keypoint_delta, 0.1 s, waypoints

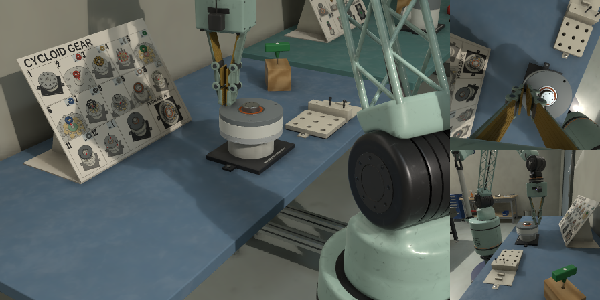R -3 514 1359, 0 100 0, 91 0 -41, 7. Base. Camera 653, -1 44 90, 100 2 0

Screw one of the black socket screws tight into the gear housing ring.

R500502500510500503490500497 B500500500
